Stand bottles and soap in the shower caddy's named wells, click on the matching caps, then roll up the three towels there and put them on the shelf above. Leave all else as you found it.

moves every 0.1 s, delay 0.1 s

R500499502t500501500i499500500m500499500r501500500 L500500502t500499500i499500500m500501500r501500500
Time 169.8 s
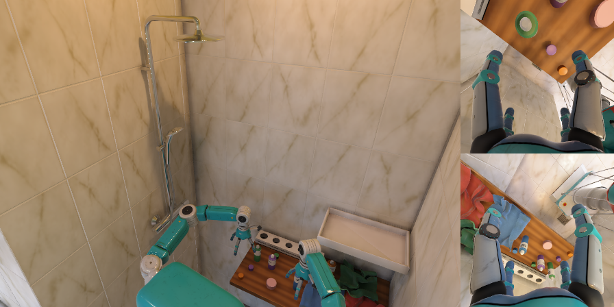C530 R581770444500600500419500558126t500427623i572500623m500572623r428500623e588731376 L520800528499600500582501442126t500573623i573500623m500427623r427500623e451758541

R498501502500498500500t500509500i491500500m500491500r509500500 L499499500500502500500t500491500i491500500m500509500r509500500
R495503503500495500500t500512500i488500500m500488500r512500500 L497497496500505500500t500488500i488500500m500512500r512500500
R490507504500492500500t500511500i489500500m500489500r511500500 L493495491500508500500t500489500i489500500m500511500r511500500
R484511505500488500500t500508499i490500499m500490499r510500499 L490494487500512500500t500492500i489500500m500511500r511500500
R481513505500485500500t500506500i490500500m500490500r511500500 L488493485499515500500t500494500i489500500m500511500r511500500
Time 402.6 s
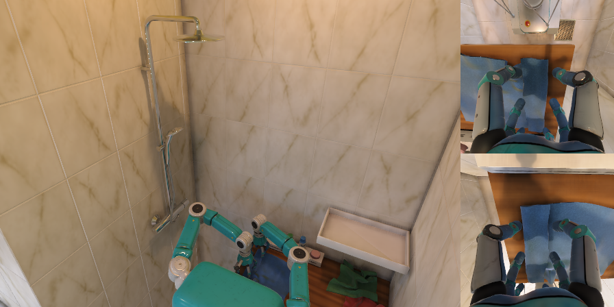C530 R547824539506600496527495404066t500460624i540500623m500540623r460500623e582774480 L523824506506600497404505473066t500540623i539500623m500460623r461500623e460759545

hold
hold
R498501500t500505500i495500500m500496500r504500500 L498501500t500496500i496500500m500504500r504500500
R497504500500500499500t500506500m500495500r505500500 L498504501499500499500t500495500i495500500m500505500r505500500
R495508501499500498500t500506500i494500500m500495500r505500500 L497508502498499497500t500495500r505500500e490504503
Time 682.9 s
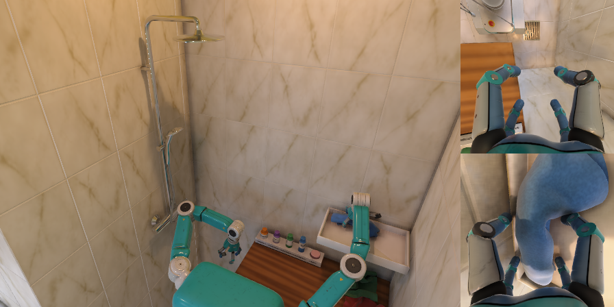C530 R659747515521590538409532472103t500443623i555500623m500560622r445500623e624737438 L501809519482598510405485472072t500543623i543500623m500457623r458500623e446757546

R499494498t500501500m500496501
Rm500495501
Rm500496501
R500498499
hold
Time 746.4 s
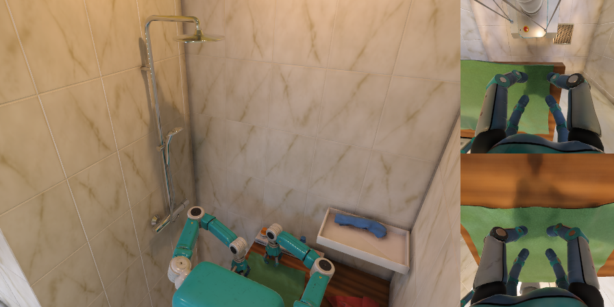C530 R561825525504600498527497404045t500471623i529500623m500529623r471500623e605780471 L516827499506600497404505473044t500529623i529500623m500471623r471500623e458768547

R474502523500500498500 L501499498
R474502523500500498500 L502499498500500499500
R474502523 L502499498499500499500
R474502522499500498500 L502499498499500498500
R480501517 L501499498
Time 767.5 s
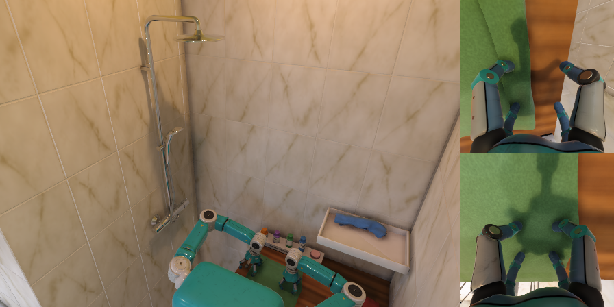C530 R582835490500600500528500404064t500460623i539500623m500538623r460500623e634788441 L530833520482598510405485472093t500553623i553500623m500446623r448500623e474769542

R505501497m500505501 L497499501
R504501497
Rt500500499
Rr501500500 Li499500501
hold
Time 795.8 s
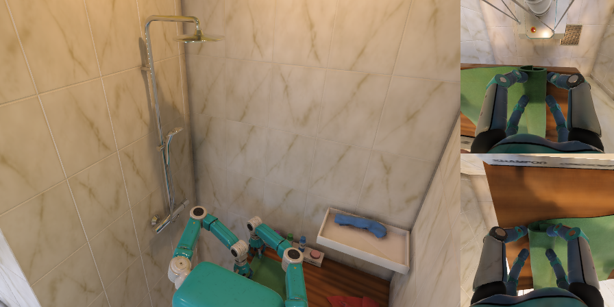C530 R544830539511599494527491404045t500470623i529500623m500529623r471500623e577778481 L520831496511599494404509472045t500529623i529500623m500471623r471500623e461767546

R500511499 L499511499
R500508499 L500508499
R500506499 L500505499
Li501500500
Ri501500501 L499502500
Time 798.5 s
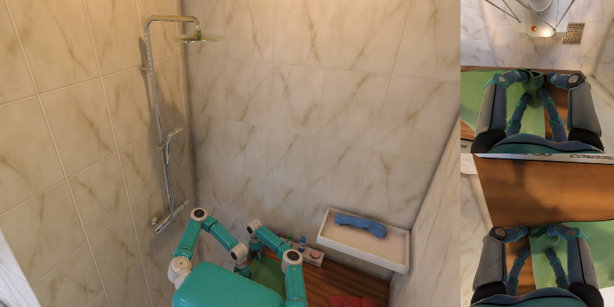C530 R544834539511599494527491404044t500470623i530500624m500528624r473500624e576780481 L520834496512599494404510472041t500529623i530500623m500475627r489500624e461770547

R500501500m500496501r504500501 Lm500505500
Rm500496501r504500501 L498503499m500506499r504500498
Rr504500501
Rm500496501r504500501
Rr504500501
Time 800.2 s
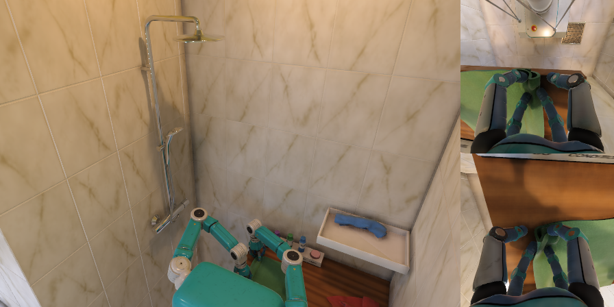C530 R544834539511599493527490404041t500470623i530500624m500525627r494500623e576780481 L520834496512599495404510472041t500529623i530500623m500475627r493500623e461769547

Rm500492498
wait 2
R500502501 L498502500
Rm500493499
R500501501
L498501500m500506499
Rm500492498
R499501500
Lm500506499
hold
R500501501m500493498 Lm500506499
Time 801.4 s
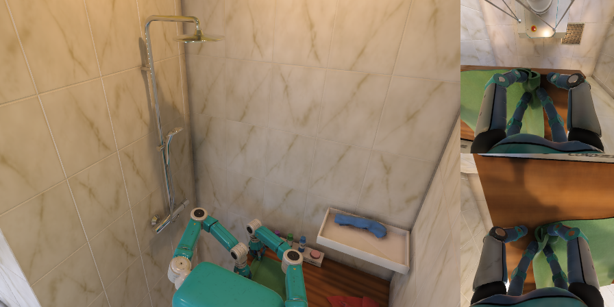C530 R544834539511599494527491404039t500470623i530500624m500523627r494500623e577780481 L520834496512599494404510472040t500529623i530500623m500476627r493500623e461769547

Lm500507498
hold
R501499501502500501500 L499500499500500502500
R502497501502500502500 L500497500501500503500
R504493502503501504500 L503493500502500505500m500506499
R506489502503501506500m500493499 L505490500503500506500m500506499
R508488499504500507500 L507489498504500508500m500506499
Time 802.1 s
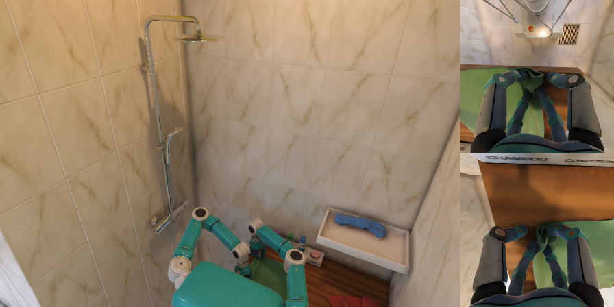C530 R546831540506600497527496404036t500470623i530500624m500519626r494500623e581779481 L521832497506600497404505472035t500529623i530500623m500481626r493500623e465767545

R510490496505500508500m500493498 L509490495505500509500m500506498
R511492494506500510500m500492497 L511493493505500510500m500507498
R512493494506500511500m500492497 L512494492506500510500
R512495493505500510500 L512496492506500510500m500507498
R512497493505500509500 L512498492505500509500
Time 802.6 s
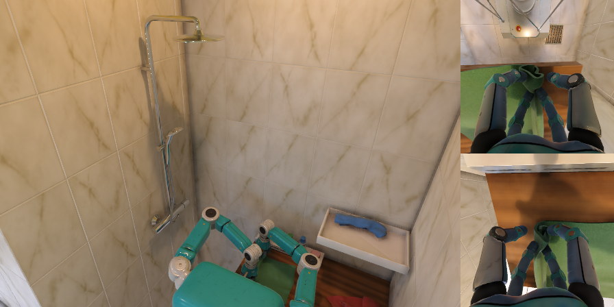C530 R551828537488599507526510404033t500470623i530500624m500517626r494500623e598782475 L527828494488599507404490472033t500529623i530500623m500483626r493500623e481762538

R512498493505500509500 L512499492504500509500m500507498
R512499493504500509500 L512499492505500509500
R512500493504500508500 L512501492505500508500m500508497
R512502493504499507500 L511503493504500506500
R511503494503499507500 L511504493503500506500
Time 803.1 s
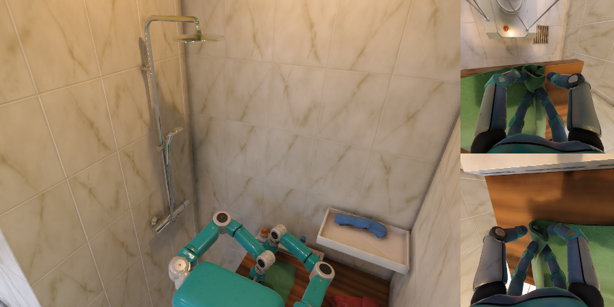C530 R558829533472595516525523406033t500470623i530500624m500517626r494500623e611788467 L534829490472595516407477471032t500529623i530500623m500484626r492500623e495762529

R511504494503500507500 L511504493503500506500
R511505493504500506500 L511505493503500506500
R511505494504500506500 L510506493504500506500
R508505495502500505500 L507506494503500504500
R505504496501500503500 L505504496502500503500
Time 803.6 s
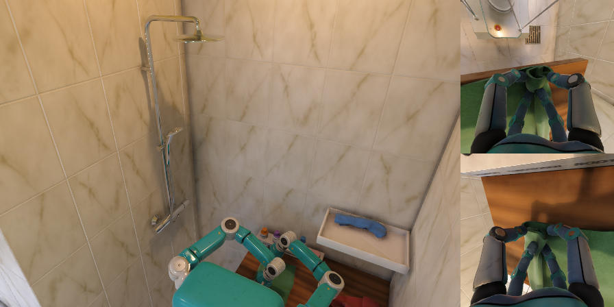C530 R563832531463591521522530407033t500470623i530500624m500517626r493500623e619794459 L538832487463590521410470469032t500529623i530500623m500484626r492500623e504764520

R502501499m500493498 L502502498
hold
R500499500
Rm500492497
R500499499t500505500i495500499m500499497r494500500 Lt500495500i495500501m500500498r495500500
R501499499500500498500t500497500i503500499m500519495r469500498 L501500498499501498500t500503500i503500501m500481496r471500499
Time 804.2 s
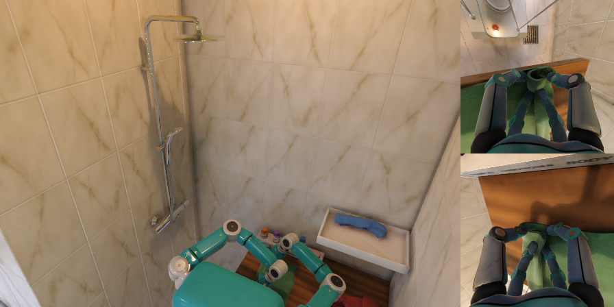C530 R563832530462590521521531407032t500471623i529500624m500517626r492500623e620795458 L539833487461590522410469469032t500528623i530500623m500483626r491500623e505765519

R502499498498500496500m500522494r465500497 L502499498497501495500i503500500m500478494r467500497
R502498498496500494500m500519497 L502499499496500493500r468500496
R501499498496500492500m500506500r492500500e493495508 L502499498496500492500i503500500m500493500r485500499
R502499498496500492500m500499502r503500502 L502498498496500492500m500501502r501500502
R502498498497500493500t500501500i499500500m500502502r500500502 L502498498496500493500t500497499i496500499m500501501r503500502e493498507
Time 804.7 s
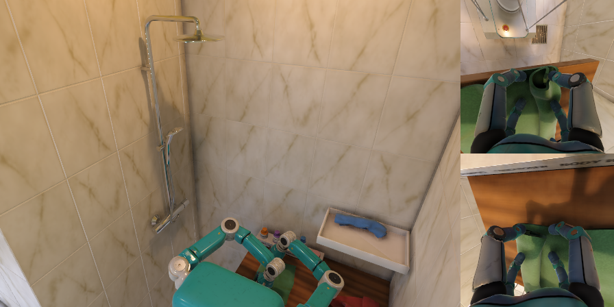C530 R565833530474595515525522405054t500467623i533500623m500535622r464500622e617792461 L541833486474595515407479471054t500532623i532500623m500465623r460500622e502765523

R501498498498500496500t500508498i490500497m500493499r507500499 Lt500492498i489500497m500507499r511500500
Rt500514496i481500494m500484496r515500496 Lt500488496i483500494m500513496r516500497
Rt500498501i502500501m500498501r503500501 Lt500491498i488500497m500510498r512500498
Rt500501501i499500501m500497500r503500501 Lt500496500i495500500m500505500r505500500
Rt500504500i496500500m500495499r505500500 Li501500502m500499501r499500501
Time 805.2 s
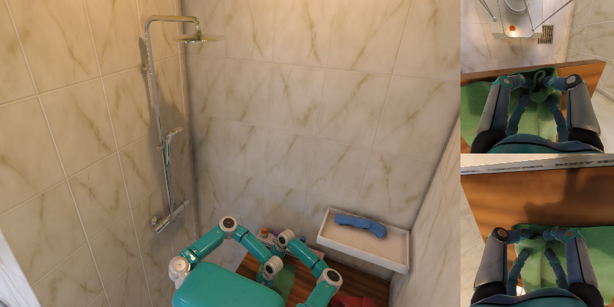C530 R565832529476596514525520405041t500473623i525500622m500528622r471500622e617790462 L541833486475596514406480472032t500521621i518500620m500475621r473500621e501764524

Rt500506499i494500499m500495499r505500499 Li502500502m500498501
Ri497500500m500497500r503500500 Lt500500501m500498501r498500501
Rm500500501 Li502500501m500498501r498500501
Lr498500501
Rt500500501m500501501r499500501 Li501500501m500499501
R500498499500500499500t500498501i503500501m500503501r497500501 L500498498500500499500t500502501i503500501m500498501r498500501
R502497498499500498500t500489502i511500502m500510501r491500501 L502498497499500498500t500511502i511500502m500492502r493500501
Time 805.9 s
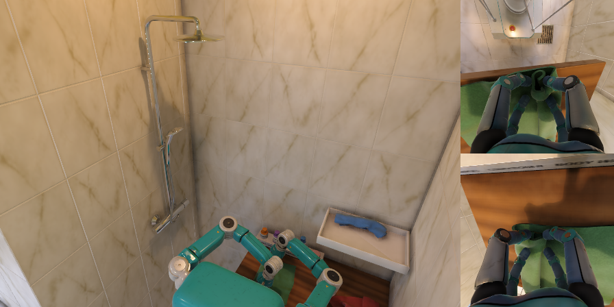C530 R566832529476596514525520405033t500478622i521500622m500525622r474500623e617790462 L541833486476596514406480472036t500522622i521500622m500472622r470500623e501764524

R503497498499500498500t500481501i520500502m500517501r484500501 L503497496499500498500t500520501i520500501m500485501r487500501
R504496498499500498500t500480500i521500500m500518500r483500500 L503496496499500498500t500520500i521500500m500485500r486500500
R504495498499500498500i515500500r488500500 L502495495499500498500
R503494499499500498500 L501494496499500498500
R501495500499500498500 L500495497499500498500
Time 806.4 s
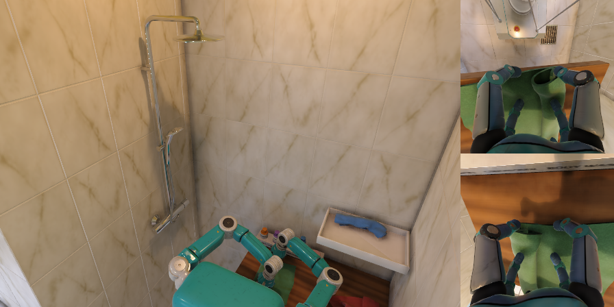C530 R568831529480597512526517405075t500456623i544500623m500544623r456500623e617788462 L543831484479597512405483472074t500544623i543500623m500456623r456500623e500764524

Rm500501500 Lt500501500
Li501500500m500499500
hold
hold
R500495499500500499500t500509500i492500500m500491500r508500500 L500495499500500499500t500492500i491500500m500509500r508500500
R500491498499500497500t500512500i488500500m500488500r512500500 L500491500499500497500t500488500i488500500m500512500r512500500
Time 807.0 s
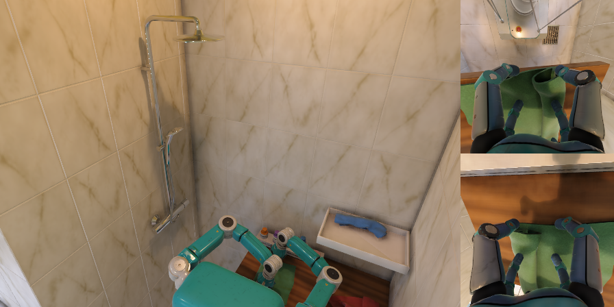C530 R568830529481598511526516405073t500457623i543500623m500544623r456500623e616787463 L543830484481598511405484472073t500543623i543500623m500457623r456500623e500763524

R499486498497500494500t500512500i488500500m500488500r512500500 L499486500497500494500t500488500i488500500m500512500r512500500
R496483500496500492500t500502499i497500499m500497499r503500499 L497483501496500492500t500498500i498500500m500502500r502500500
R492485502496500492500t500507498i489500497m500489497r511500497 L492484504495500492500t500493498i491500498m500510498r509500498
R488489504496500491500t500501500i498500500m500499500r502500500 L488488506495500492500t500498500i499500500m500502500r502500500
R485492506495500491500t500507499i490500498m500491499r510500498 L485492508495500491500t500493498i491500498m500509498r509500498
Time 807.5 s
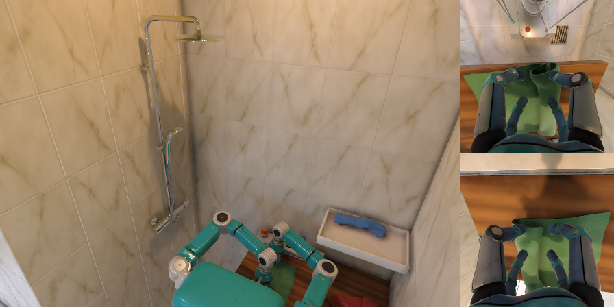C530 R565823529494600504527506404046t500470622i529500622m500530622r470500622e609780469 L540824485494600504404495473047t500531622i531500622m500470622r469500622e491761532

R483495506495500491500t500500501i500500501m500500501r500500501 L483495508495500491500t500499501i499500501m500500501r501500501
R483500506495500490500t500504500i494500499m500494499r506500499 L483500508495500490500t500496499i495500499m500506499r506500499
R484503507495500489500t500499501i503500501m500502501r497500501 L484503508495500490500t500501501i502500501m500498501r499500501
R487503506496500491500 L487504507495500492500
R491502504497500494500 L491502504497500495500t500502501
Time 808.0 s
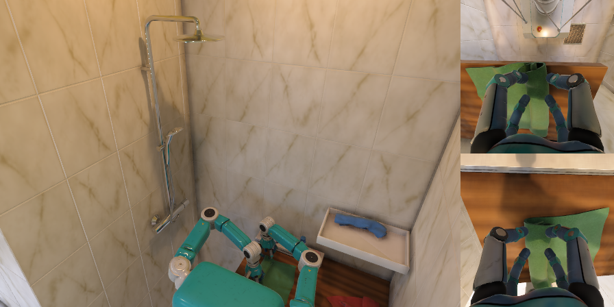C530 R557824533511599494527491404043t500471623i528500623m500528622r472500622e593775477 L532824490511599494404509473043t500529623i529500623m500472623r472500623e474764542

L496500501
R499499500500500499500
L499499499500500500500
hold
R499499499
R499501499 L500501499
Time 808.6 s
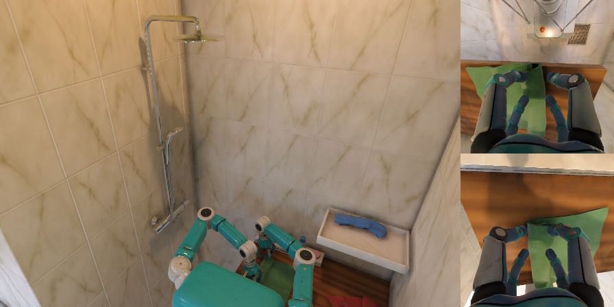C530 R557824534514599493527489404045t500471623i530500623m500529623r470500623e590775478 L531825490513599493404511472045t500529623i530500623m500471623r471500623e472765543

R500504499 L501504499500500499500
R499507500 L501508500499500499500
R499510500499500499500 L500510499
R499511499 L500511499
R500511499500500499500 L500511499500500499500
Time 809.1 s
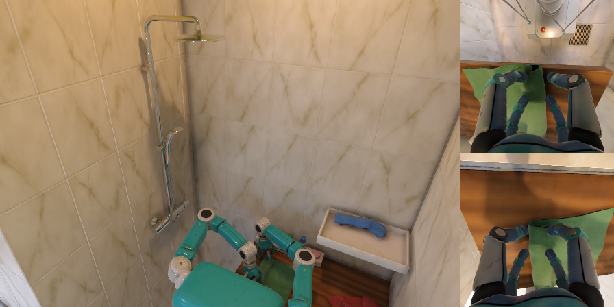C530 R556828534515599492527488404045t500471623i530500623m500529623r470500623e589778479 L532829490514599492405511472045t500529623i530500623m500471623r471500623e472769543

R500511499 L500512499
R499511499 L500511499e500505501
R500508499 L500508499
R500505499 L500505499
R500503499 L500503499
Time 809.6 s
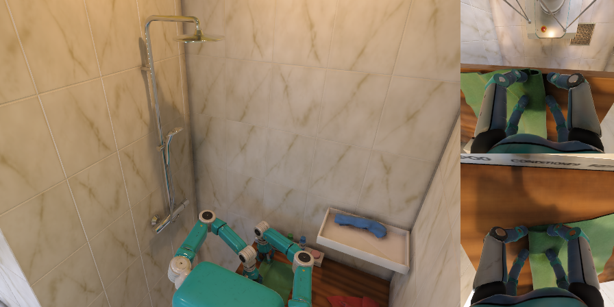C530 R557834534515599492527488404045t500471623i530500623m500529623r470500623e589780478 L532835490515599492405512472045t500529623i530500623m500471623r471500623e472771543

Rm500501501
hold
Rm500502501 Li501500501
Lm500503501r503500501
Rm500502501
Lm500503501r503500501
Ri501500501 Lm500503501r503500501
Lm500503501r503500501
Lm500504501r503500501
Rm500503501 Lr504500501
Ri499500500m500503502
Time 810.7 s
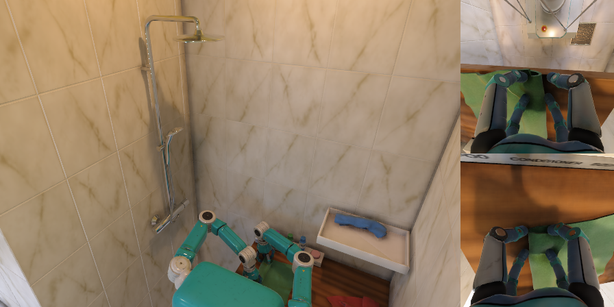C530 R557834534515598492527488404045t500471623i531500624m500529623r470500623e589780478 L532835490515598492405513472043t500529623i530500623m500473625r475500626e472771543

Lm500504501r504500501
hold
Lr504500500
Lr506500499
Lm500504501r506500499
Ri499500499m500504501 Lr506500499
Lm500504500r506500498
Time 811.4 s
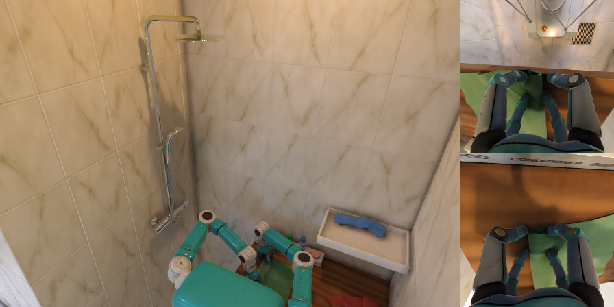C530 R557834534515598492527488404045t500471623i530500623m500529623r470500623e589780479 L532834490516598492405513472042t500529623i530500623m500474627r482500626e472771543

Lm500506499r507500498
Lr507500498
Rm500496501r504500501 Lm500506499
Lr506500498
Rm500496501r504500501 Lr506500498
Rm500496501r504500501 Lm500506499r506500498
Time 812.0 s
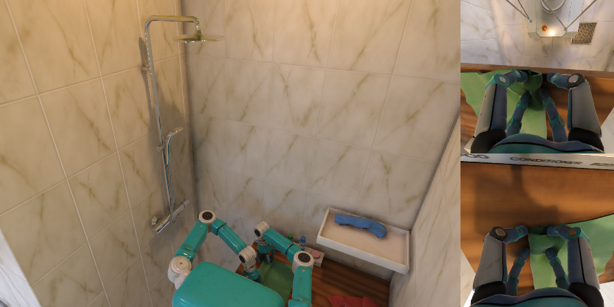C530 R557834533515598492527488404044t500471623i529500623m500528624r473500624e589780479 L532834490516598492405513472041t500529623i530500623m500475627r489500624e472771543

Rm500496501r504500501 Lr505500498
Rr504500501
Rm500496501r504500501
Rr504500501
Rr504500501
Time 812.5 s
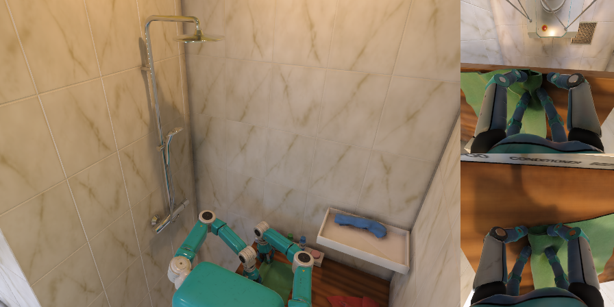C530 R557834533516598492527488404043t500471623i529500623m500527626r479500626e589780479 L532834490516598492405513472041t500530623i530500623m500475627r493500623e472771543

Rm500496501r504500500
Rr506500499
Rr506500499
Rm500495500r506500498
Rr507500498
Rm500495500r507500498
hold
R500502500m500494500r507500498 L499502499
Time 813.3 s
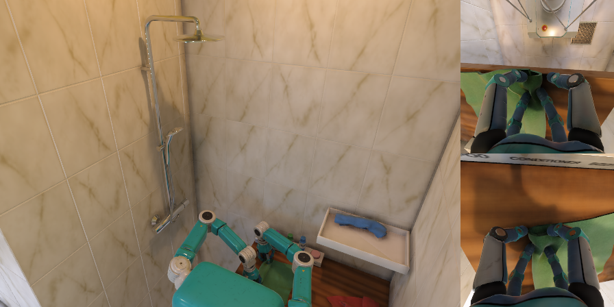C530 R556833533516598491527487404042t500471623i529500623m500526627r489500625e589780479 L532834490516598492405513472041t500530623i530500623m500475627r493500623e472771543

hold
R500502500m500493499r507500497 L499501499m500506499
Lm500506499
R500502500m500492499 L499501499
Rr505500498 Lm500507499
R500501500 L499500499
Rm500491498
Lm500508498
hold
R500502500 Lm500508498
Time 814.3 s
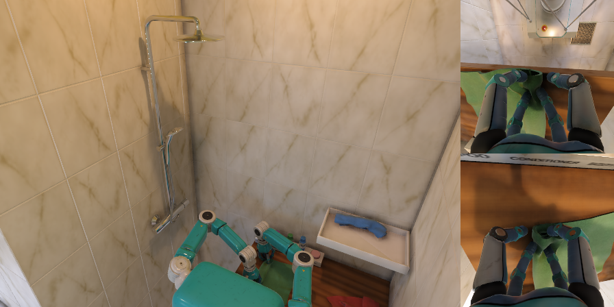C530 R556833533516598492527488404040t500471623i529500623m500525628r491500624e589780479 L533834490516598492405513472038t500530623i530500623m500478627r493500623e472771543

R499502500 L498501500
R497501502 L496501501
R495501504501500501500 L493501502m500508498
R491500505501500502500 L490500504501500502500
R489500506502500502500 L489499506501500503500
R488499507502500502500 L488499506m500508498
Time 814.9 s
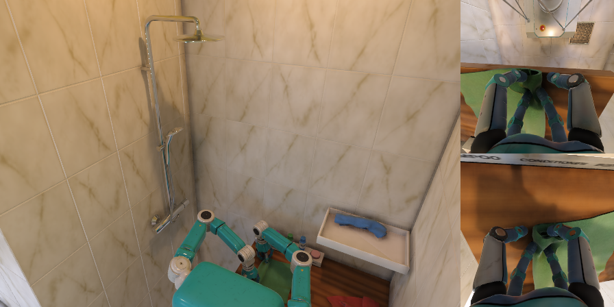C530 R553833535514599493527489404040t500471623i529500623m500524628r491500624e586780479 L529834492514599493405511472036t500530623i530500624m500480627r493500623e470770544

R488498508502500502500m500491498 L488499506501500502500m500508498
R487499508502500502500 L487498507501500503500m500508497
R488498508502500502500 L488498507501500503500m500508497
R488498507501500502500m500491497 L488498506501500502500m500508497
R489497506502500503500 L489497505501500502500
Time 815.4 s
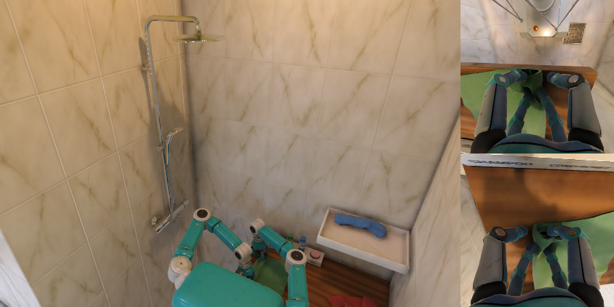C530 R547832539511599494527491404039t500471623i529500623m500523628r491500624e579779481 L524833496511599495404509473033t500530623i530500624m500483626r493500623e464769546

R494493504503500505500m500491497 L493493503502500504500
R501489500504500506500m500492498 L498490501503500506500m500507498
R507489496504500507500m500493498 L504490497504500507500
R509490494505500508500m500493498 L507491495504500508500m500507497
R511493494505501509500m500493498 L509493493504500508500m500508497
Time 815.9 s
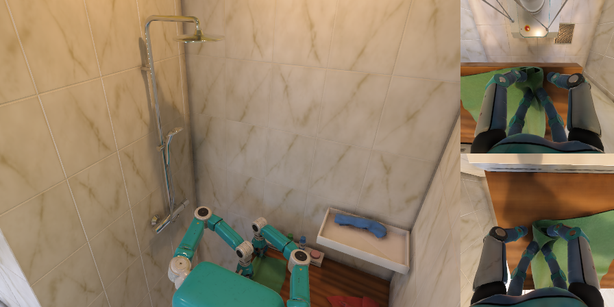C530 R548828539498600502528503404032t500471623i529500623m500517626r493500623e588779479 L524829496499600501404499473031t500530623i530500624m500485626r493500623e470764543

R512494494504500509500m500493498 L511494493505500509500
R512496493504500509500m500493498 L511495493505500509500
R512496493505500509500m500492497 L511496492505500508500
R512497493504500508500 L512498492505500508500
R512498493504500507500m500492497 L512499493504500508500
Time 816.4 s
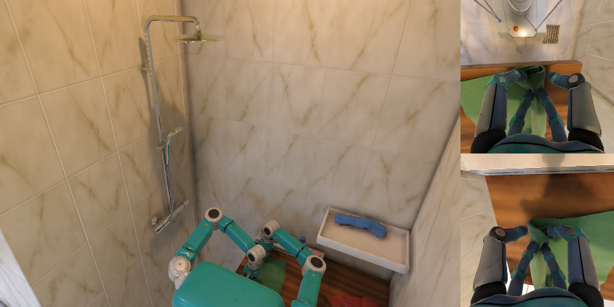C530 R554827536484598510526514404031t500471623i529500623m500515626r493500623e603783472 L529827493484598509405487472031t500530623i530500624m500485626r493500623e485761536

R512500493504500507500 L511500493504500507500
R512500493503500507500 L511501493504500507500
R512501492503500506500 L511502492504500506500
R511503493503500505500m500492497 L510503493503500505500
R511504493503500505500 L510504493503500505500
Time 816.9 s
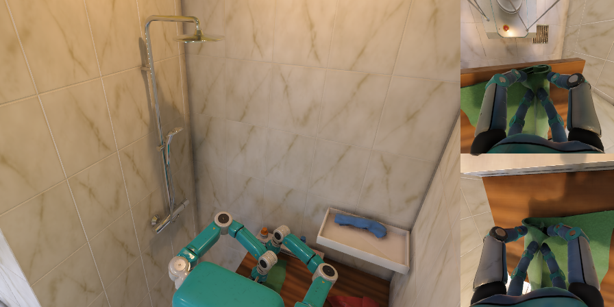C530 R560828532473595516524523406030t500471623i529500623m500514626r493500623e614788465 L535829490472595516407478471031t500530623i530500624m500485626r492500623e496762527

R511504494503500506500 L510505493503500506500
R511505494503500506500 L510506493503500505500
R509505495503500505500 L508506494503500504500
R506504496502500503500 L505505496502500503500
R504503497501500502500 L504503497501500502500
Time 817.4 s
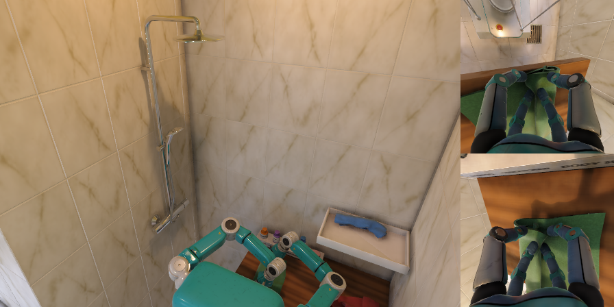C530 R565831530464591521522530407030t500471623i529500623m500514626r493500623e620793458 L540832487464591521409471469031t500530623i530500624m500485626r492500623e504764520

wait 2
L499499499500500500500
hold
L500499499
hold
R501498499500500499500t500501500i499500500m500510497r482500500 Lt500498500i498500500m500489497r483500500
R502498498499500497500t500493500i507500500m500527495r463500498 L501498497499500497500t500507500i506500500m500474495r465500498
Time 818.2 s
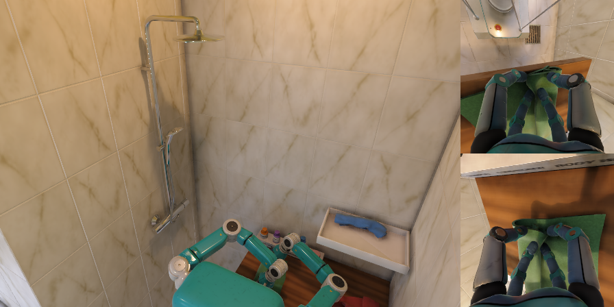C530 R566832529464591521522530407030t500471623i529500623m500515626r493500623e621794457 L540832487463591521410470469031t500530623i530500624m500485626r492500623e505765519

R503498498497500495500t500484500i516500500m500539493r451500495 L503497496497500494500t500515500i515500500m500462493r453500495
R503497497496500493500m500526498r470500498 L503496497496500493500t500515500m500474499r470500498e493496507
R503496497496500492500i510500500m500511501r489500500e494493508 L502496497496500492500m500489501r489500500e492495508
R503495498496500491500r502500502 L502495497496500492500r501500502
R502496498496500492500m500498502r504500502 L502495497496500493500
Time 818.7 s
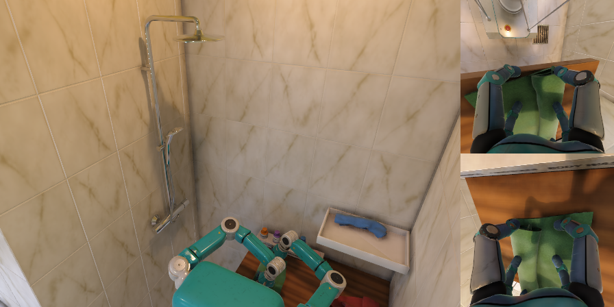C530 R568831528474595515524522405078t500455623i544500623m500547622r451500621e619790460 L542832485474595515407479471078t500544623i544500624m500453622r452500622e501763523

L501496498r503500501
R500498498 L500498499499500498500
Lr501500500
L499499500500500500500
hold
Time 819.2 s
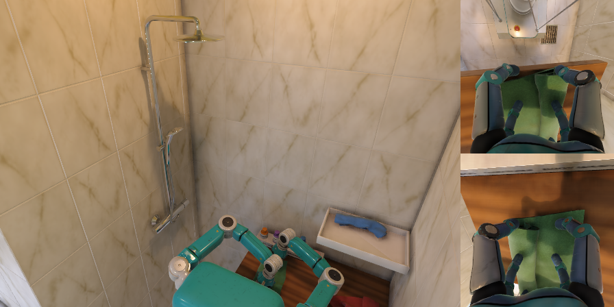C530 R568830528479597512525518405077t500455623i545500623m500545623r455500623e618788461 L542831485479597512406483472077t500545623i545500624m500454623r455500623e500763524

hold
hold
L499499499
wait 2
R499495499499500498500t500502500i498500500m500498500r502500500 L500495499499500499500t500498500i499500500m500502500r502500500
R499490499498500496500t500510500i490500500m500490500r510500500 L500491499498500497500t500490500i490500500m500510500r510500500
R499485499497500494500t500512500i488500500m500488500r512500500 L499485500497500494500t500488500i488500500m500512500r512500500
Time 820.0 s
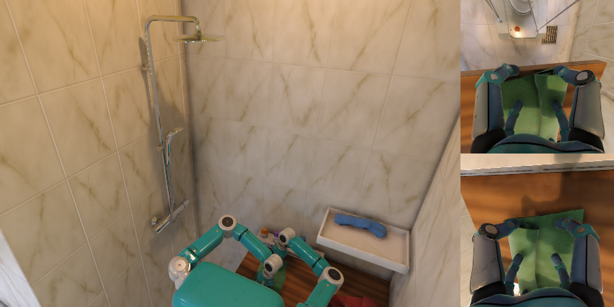C530 R568828528482598511526515405071t500458623i542500623m500543623r457500623e617786462 L542829485481598510405484472071t500542624i543500624m500457623r457500623e499762525

R498482500496500492500t500511500i489500500m500488500r512500500 L498482501496500492500t500489499i488500499m500512500r511500500
R492484503495500491500t500504499i493500499m500493499r507500499 L493483503495500491500t500496499i494500499m500506499r506500499
R486487506495500490500t500503500i498500500m500497500r502500500 L488487506495500491500t500497500i497500500m500502500r503500500
R483491507495500490500t500504499i494500499m500494499r505500499 L485491508495500491500t500497499i496500499m500504499r504500499
R483495508495500491500t500510497i487500496m500486496r513500496 L483494509495500490500t500492498i488500497m500511497r511500497
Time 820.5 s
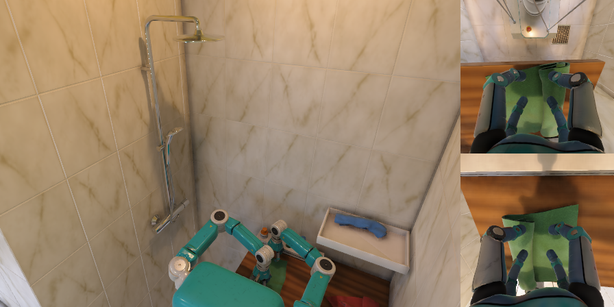C530 R563821530499600501527501404046t500470622i530500622m500530623r470500622e606778471 L537822488498600501404499473048t500530622i530500623m500469622r469500622e487760534

R482500508495500490500t500502500i497500500m500496500r503500500 L482499509495500490500t500499500i497500500m500502500r502500500
R482504509495500489500t500497501i504500501m500504501r497500501 L483503509495500490500t500502501i503500501m500498501r498500501
R486504507496500491500 L487504506495500492500
R491502504497500494500t500497501r496500501 L491502504497500494500
R496500501 L496500501
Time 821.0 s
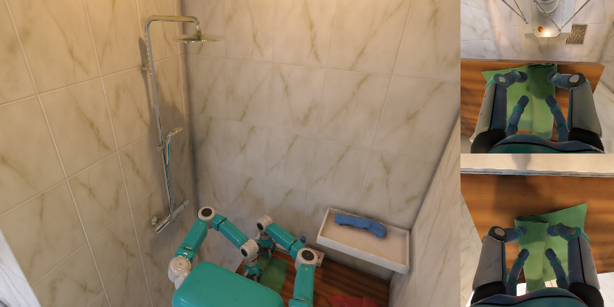C530 R557823534513599493526490404047t500469623i530500623m500530623r470500623e590775478 L531824491513599493404510472048t500530623i530500623m500469623r470500623e471764543

L498499499499500499500
hold
hold
L500499500
hold
R499500500 L499500500
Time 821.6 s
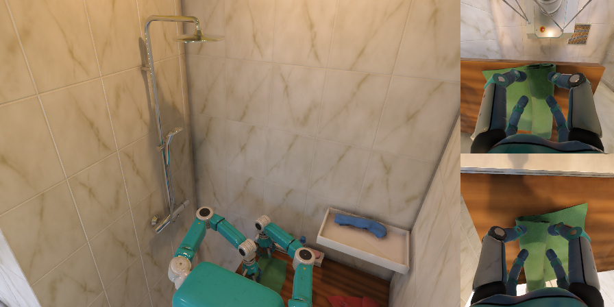C530 R556823534514599493527489404048t500469623i531500623m500531623r469500623e589774479 L531824491514599492405511472048t500531623i531500623m500469623r469500623e470765543

R497502500 L498502500
R495506501 L496506501
R493509503 L494509502
R492511504 L493511503
R492511503 L493512502
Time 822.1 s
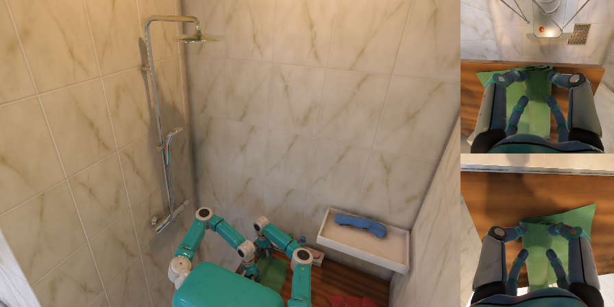C530 R553828536514599493526489404048t500469623i531500623m500531623r469500623e586777479 L528829493514599492405511472048t500531623i531500623m500469623r469500623e468768544

R493511502 L495512501
R496512502 L496513501
R498511501 L498511500
R499509499 L499508499e502501499
R500505499 L500505499e501500500
